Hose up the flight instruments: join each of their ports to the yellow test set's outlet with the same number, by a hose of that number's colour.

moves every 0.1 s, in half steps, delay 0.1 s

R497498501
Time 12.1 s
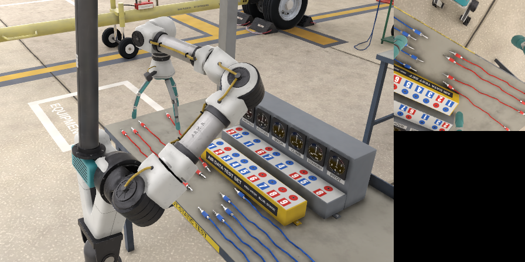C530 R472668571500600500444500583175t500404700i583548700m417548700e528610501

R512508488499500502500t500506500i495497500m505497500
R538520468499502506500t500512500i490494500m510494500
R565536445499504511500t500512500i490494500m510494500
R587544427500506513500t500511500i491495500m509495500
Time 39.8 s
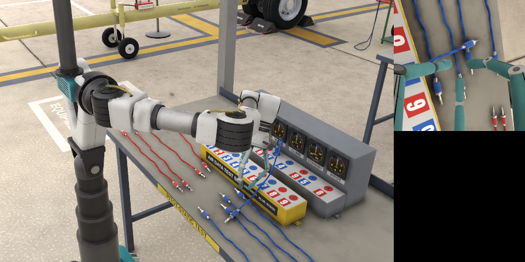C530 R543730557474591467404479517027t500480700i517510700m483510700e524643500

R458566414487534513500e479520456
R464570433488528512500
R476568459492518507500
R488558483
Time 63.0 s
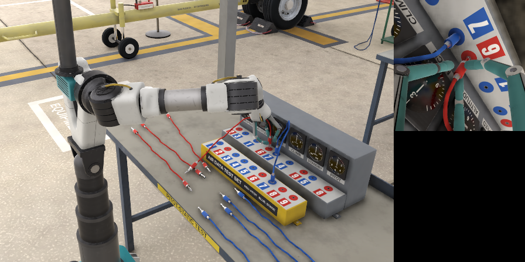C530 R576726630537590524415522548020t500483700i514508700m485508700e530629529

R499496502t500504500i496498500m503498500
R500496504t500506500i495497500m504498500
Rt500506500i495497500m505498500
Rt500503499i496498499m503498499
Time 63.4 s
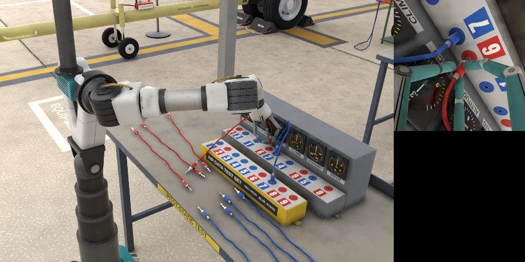C530 R576726630537590524415522548015t500488700i513507700m487507700e530629529

Rt500507497i489495496m509495497
Rt500511495i484492493m515492494
Rt500511496i484492494
Rt500507498i488494496m511494496
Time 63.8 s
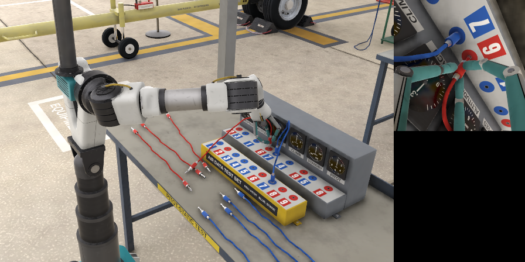C530 R576726630536590523415522548012t500490699i512506700m488507700e530629529

R496496498
hold
hold
R496498498
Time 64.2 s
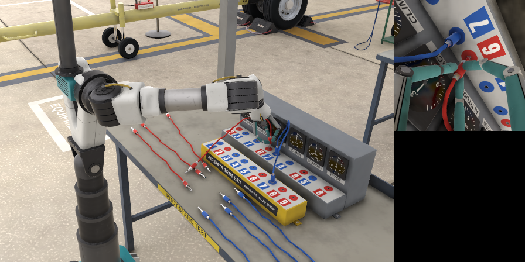C530 R576726630536590524415522548013t500490699i512506700m488507700e530629529

hold
hold
R496500498t500511496i483491493m516491493
R496502496t500516494i477487490m522487490
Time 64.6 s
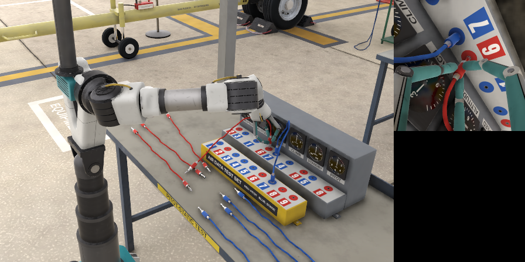C530 R576726630537590524415522548012t500490699i512506700m487507700e530629529

R496506496m523487490
R497512496t500516494i477487490
R498516499
R500520500t500518493i475486489m526486489
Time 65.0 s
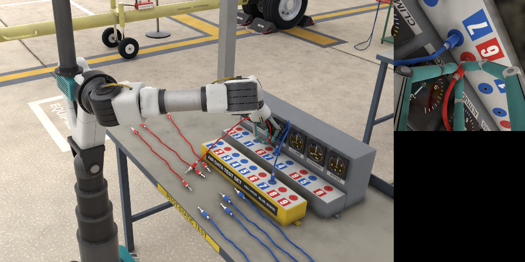C530 R576727630537590524415522548011t500490699i510506699m487506700e530630528

R500522500t500521492i472484487m529485487
R499518502t500523491i470483485m531483485
hold
R499512502
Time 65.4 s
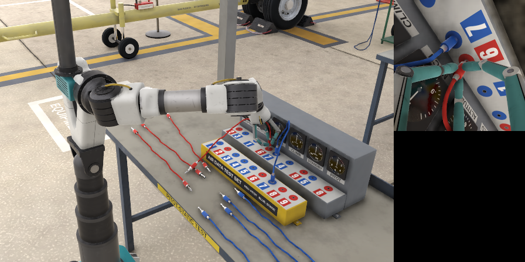C530 R576728629537590524415522549010t500491699i510506699m487506699e530631529

hold
hold
R500518500t500526489i466481483m535482483
R500526500t500526488i466480482m536481481
R502534501
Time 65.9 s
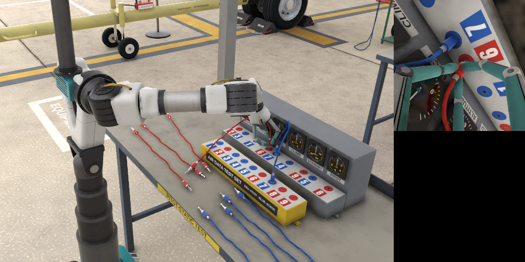C530 R576729629537590524415522549010t500491699i510506699m487505699e530631529

R501540503i466480482
R503544504
R503540504
R502530505
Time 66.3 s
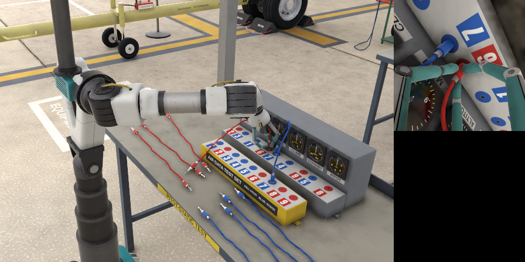C530 R576732629537590524415522548010t500492697i507507697m485503699e530633529

R502528505
R502516505
R503504504
R503502504
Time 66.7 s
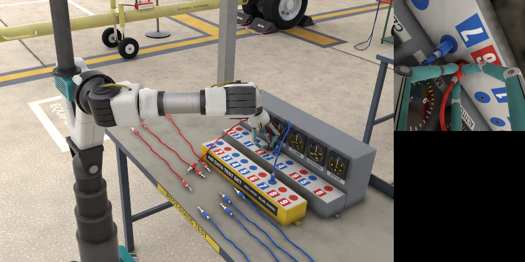C530 R576732629537590524415522548010t500491697i506507697m484502699e530633529

hold
hold
R500504504
hold
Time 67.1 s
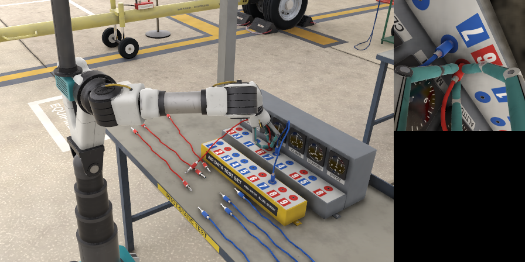C530 R576732629536590523415522548010t500492697i507507697m485503700e530633529

hold
R498500504t500522491i472481486m535486484e498496499
R497494501t500509497i487489494m521494492
R491482496501500498500t500494501i504499500m504503498
R478472489t500489502i510503502m498507500
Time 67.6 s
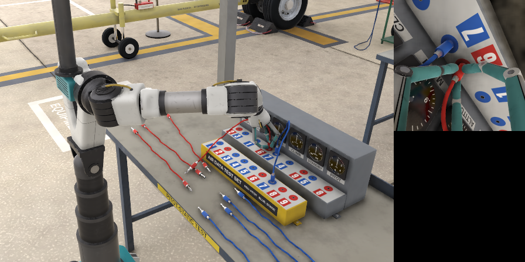C530 R576732629536590523415522548010t500491698i507507698m484503700e530632529

R455464473502500496500t500488502i511503502m498507500
R432462457502502496500m499505500
R416452445t500498500i503501500
R408440439502502496500t500501500m500500499e481480417
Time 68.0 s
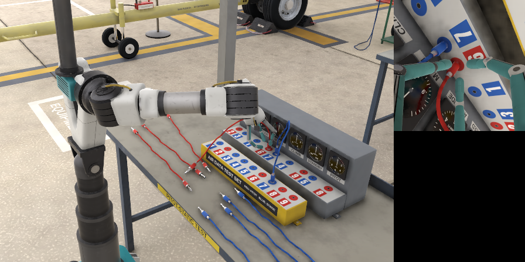C530 R569727625538589524416523549029t500479700i518510700m483511700e529630523

R404416437i499500500m500499500e475466412
R401400438500500500500e470460416
R392400440496500509500e469458427
R382416441492502521500e470456443
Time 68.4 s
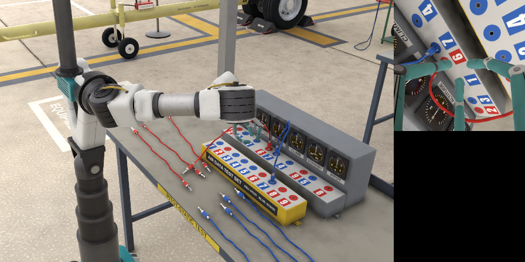C530 R553713614539588525416523550027t500480700i517510700m483511700e525626510

R368450450480504544500
R362486463470506565500
R370520487456508588500
R386542515450508600500
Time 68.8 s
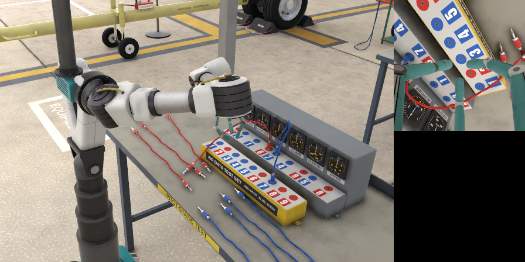C530 R529708605511599512414504551027t500480700i517510700m483510700e523617508

R405556547450510600500
R419568569456512588500e535548676
R427576584469516558500e524556664
R430582588479518530500e511554635
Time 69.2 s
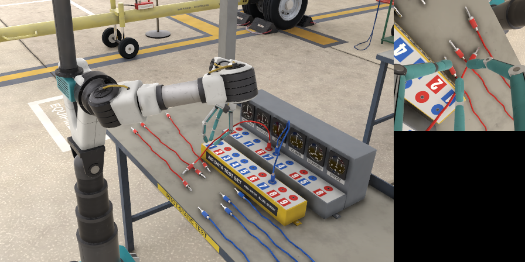C530 R513716611465593489422477558027t500480700i517510700m483510700e528619528

R432580583487518509500e502544608
R440570571491518500500e498534586
R460546549e498524555
R478524527
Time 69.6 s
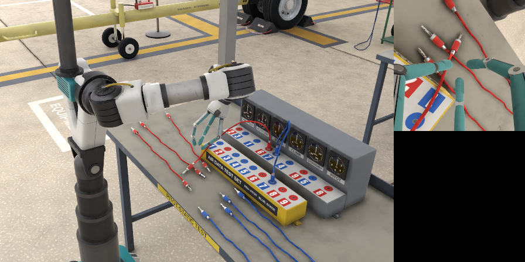C530 R503729624456589485430476567027t500480700i517510700m483510700e529626549

hold
hold
hold
hold
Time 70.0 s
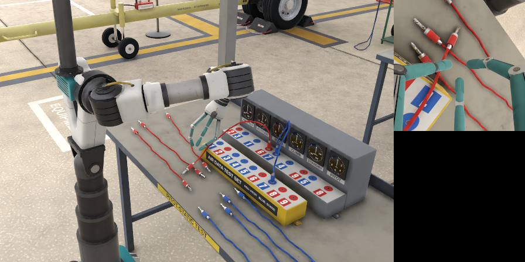C530 R501731626456589486431477568027t500480700i517510700m483510700e529628553

R486512479500480500500
R474528458497460501500
R460548440496440504500e501528521
R460558438495436506500e499534524
R468562453496450504500e499534524
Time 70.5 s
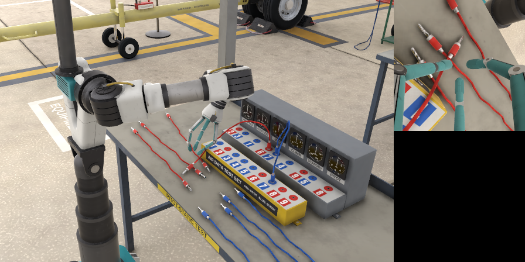C530 R498736619459588476418476552027t500480700i517510700m483510700e529632555

R480560472498470504500e499534520
R491554491499486502500e499532515
R498542499
R501524503
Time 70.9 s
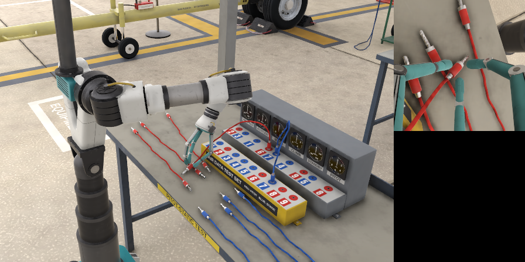C530 R495746613462587467410475536027t500480700i517510700m483510700e529637558

R497512501
hold
R497500501
Rt500499500
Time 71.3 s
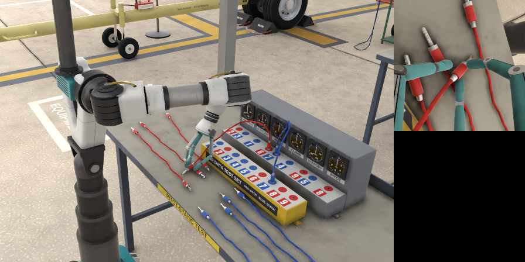C530 R495748614463587467410475536027t500481699i517510700m483510700e528638559

hold
hold
Rm501499500
Rt500504500i496497500m505497500
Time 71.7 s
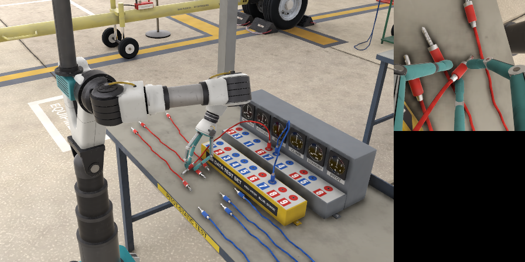C530 R495749614463587467410475536027t500481699i517510700m483510700e529638559

hold
Rt500504500i495497500m505497500
Rt500504500i495498500m505497500
Rt500504501i495498500m505497500
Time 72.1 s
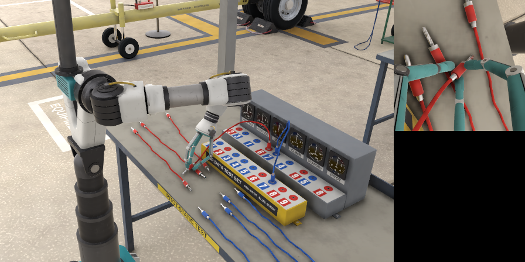C530 R495749614463587467410475536018t500485699i514507700m487508700e529638559

Rt500500501i498500499m502499499
Rt500504498i493496497m507496496
Rt500508496i488493495m512493494
Ri489494496
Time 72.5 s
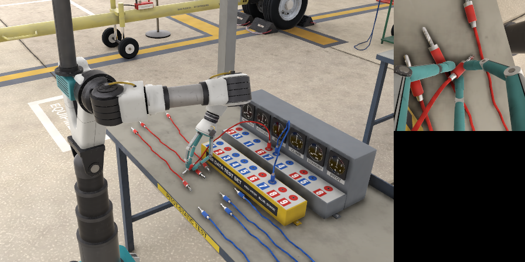C530 R495749614463587467410475536015t500486700i512507700m488507700e529638559

hold
Rm511493496
hold
hold
R498464499t500509497i487492495m513492495
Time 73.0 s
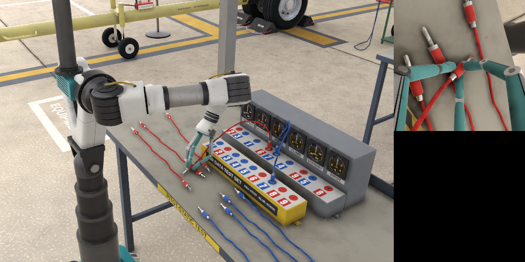C530 R495748614462587467410475536014t500487699i512507699m489507699e529638559

R504430497t500513495i482489492m519489492
R532400480502498501500t500514495m519488492e505446453
R563396458502496501500i484491493e506444429
R598408437504494502500m519487491e508456417
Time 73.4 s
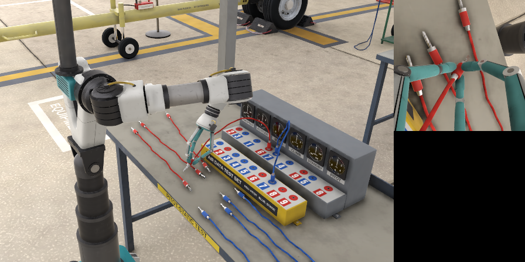C530 R496740613463587467410475536011t500488698i510505698m490507699e529633556

R620426424503492504500e506472411
R633440416504490502500e503484408
R637448412509490495500e500486402
R631450407529490474500i484492494m518486492e487476346
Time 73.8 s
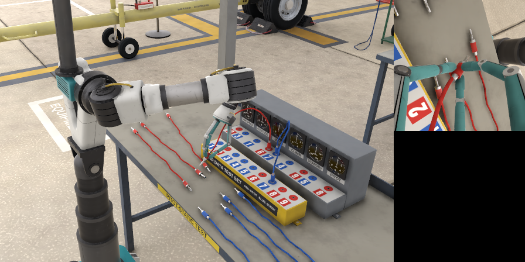C530 R515727601463587468409473532011t500488698i510505698m490507699e530627541

R621450404551492452500e466482285
R603454408568494435500e437502239
R588462417577496426500e408536231
R587476429578498423500
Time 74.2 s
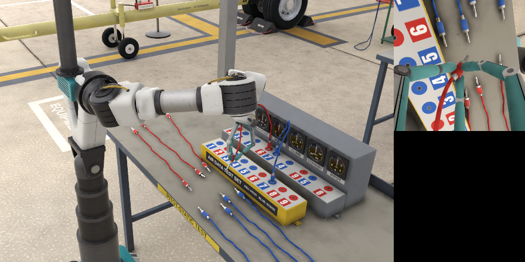C530 R537720587483598488404486523011t500488698i509505699m489507699e525624510

R587486441578500423500m518485491
R583502468562500437500
R572520500542500456500
R551522519521500475500
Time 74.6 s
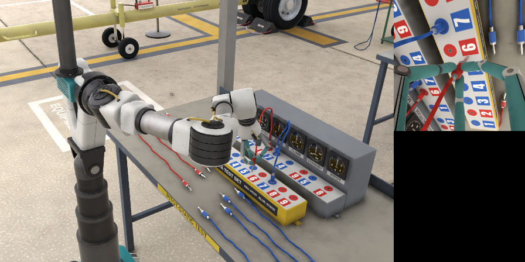C530 R555718579524592530404518523011t500488698i509505699m489507699e506638472

R529518519
R509506509504500496500
Ri484493494
hold
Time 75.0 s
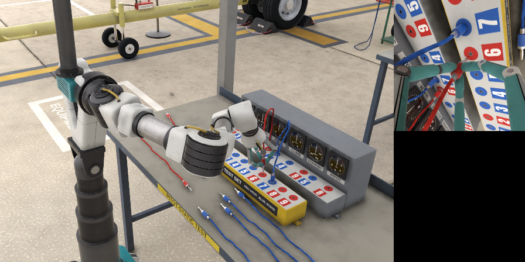C530 R562721582534586538407525525011t500488698i509505699m489507699e504641471

hold
R503506504496500504500i485493494m517485491
R505512507493500510500
R505512509493500510500
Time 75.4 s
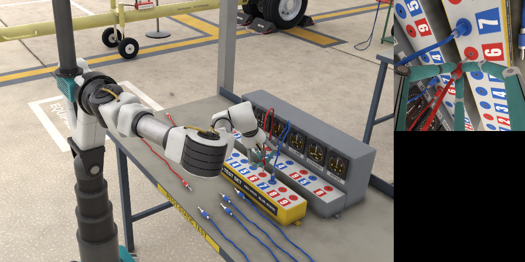C530 R562721582533586539407525525011t500488698i509505699m489506699e504641471

R503506508495500506500
Ri483490492m520489491
hold
hold
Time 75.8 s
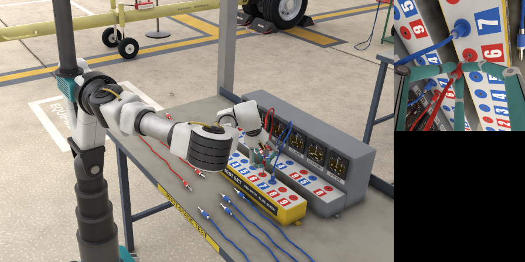C530 R563723583529589536405522524011t500488698i509505698m489506699e507639474

hold
hold
R496498496
R496500496
R496500496
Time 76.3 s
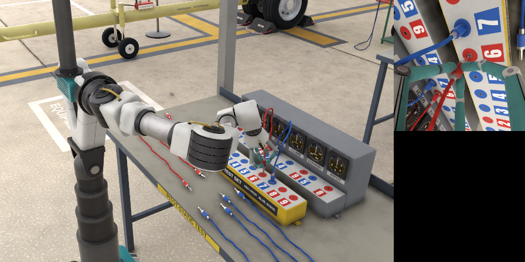C530 R563723583529589536405522524011t500488698i509505698m490507699e507639474

hold
hold
R497504501
R496510503
R496516503
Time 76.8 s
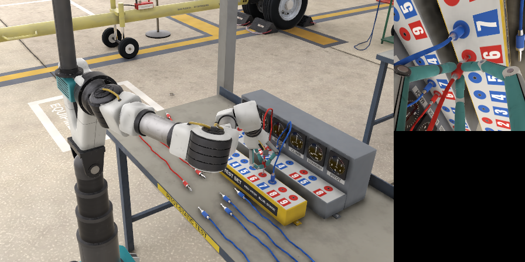C530 R563723582529589536405522524011t500488698i509505698m490507699e507639474

R496518503
hold
hold
R497500501
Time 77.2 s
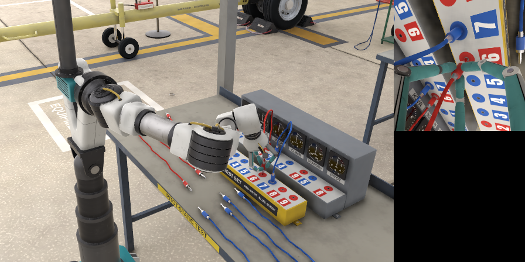C530 R563726582529589536405522524011t500488698i509505698m490507699e507640474

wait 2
Ri484491493m519488492
Rt500508497i489494496m513492495
R498496504497500501500t500501499i499500499m503497498
R502494505494500504500t500496501i505503501m497501500
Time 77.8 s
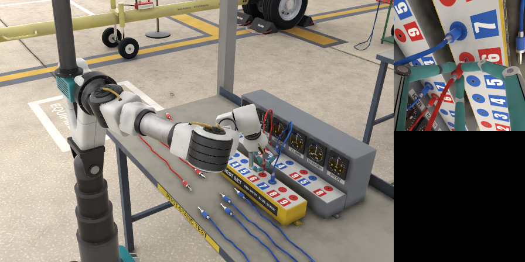C530 R563727582529589536405522524011t500488698i509505698m489507699e507640474

R503492508491500505500t500496501i505504501m497501500
R503492508489500504500i505504501m497501500
Ri502502501
R498494504
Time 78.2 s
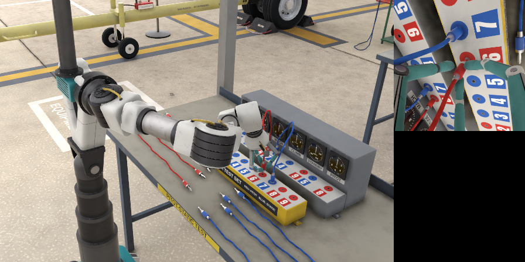C530 R563726583527591532405521523020t500483699i514508699m486508699e510638477

Ri499499500
hold
hold
hold
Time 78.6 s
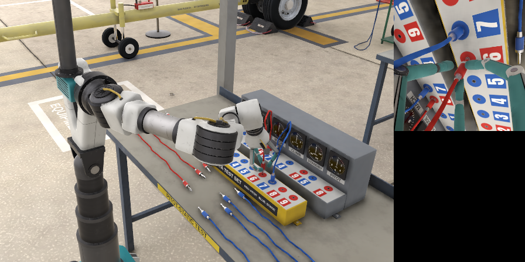C530 R564726583527591530405521523021t500483699i515508700m485509699e511638478

hold
Rt500502500i497498500m501499500
Rt500504500i495497500m503498500
Rt500505500
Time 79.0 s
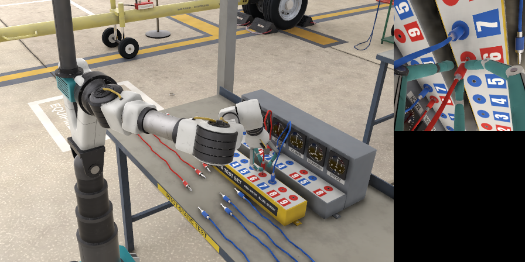C530 R564726583527591530405521523019t500484699i513507700m486508699e511638478

Rt500504500i499500499m500501500
Rt500504500i500501499m499501500
Rt500502499i493497498m505498499
Rt500505497i488494496m510494496
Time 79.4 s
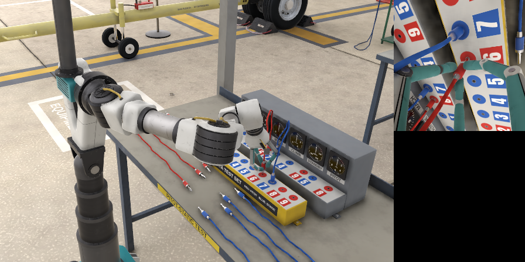C530 R564726583527591530405521523015t500489699i513507700m485508699e511638478

Rt500507497i485492495m514492495
Rt500508497m512493495
Rm512494496
hold
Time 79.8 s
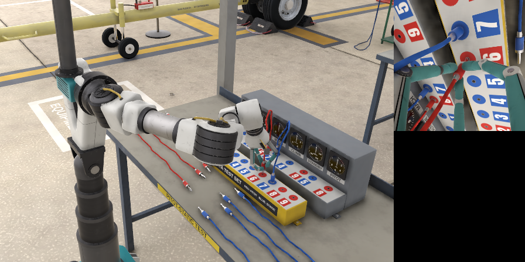C530 R564726583527591530405521523012t500490698i511505699m487507699e511638478

Rt500504499i491496497m508496497
hold
hold
hold
hold
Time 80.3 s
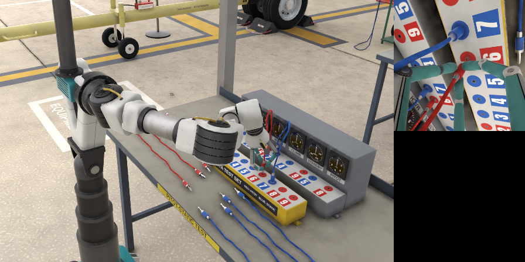C530 R564726583527591530405521523012t500489699i511505699m487507699e511638479

R496500500t500506498i488495496m510494497
R496502498t500512496i482491493m517491494
R496506498t500514495i479490491m520489492
R496512498
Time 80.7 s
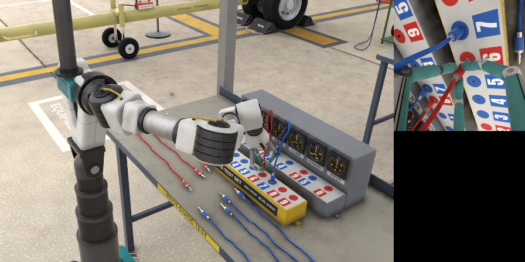C530 R563726583527591530405521523011t500490698i510505699m487506699e511638478

R497516501i479489491m521489491
R497518501t500516494i476487490m524488490
R497520501t500518493i474485488m527486488
R499518502t500520491i471484486m530485486
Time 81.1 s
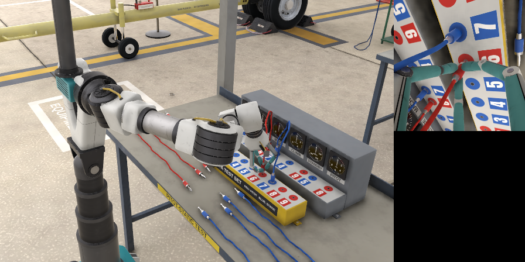C530 R563728583527591530405521523010t500491698i510505699m487506699e511638479

hold
hold
hold
R500504504493500505500i472484487m530486486
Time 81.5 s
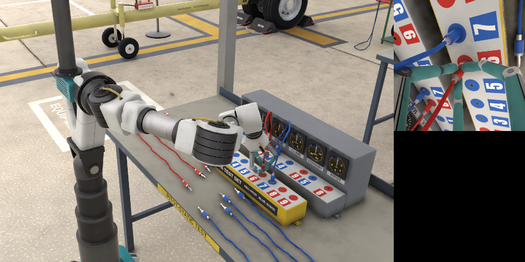C530 R563729583527591530405521523010t500491697i509505698m486505699e511639479

R501496507488500512500t500513495i480488491m523490490
R505484509480500517500t500501500i495497498m509498497
R502472510477500520500t500492502i505503501m499503500
R502460510477500520500t500491502i507504501m497504501
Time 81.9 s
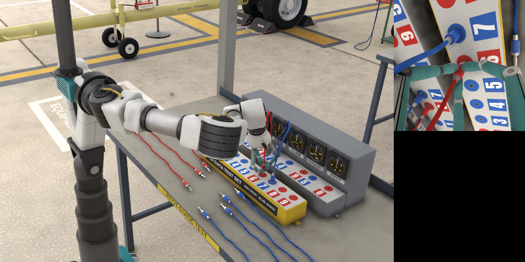C530 R564729583521595524404516522011t500490698i510505699m486506699e514636483

R500454509480500517500t500491502i506505501
R497466505486500511500t500497501i504503501
Ri501500500
R496492500496500503500i499499500
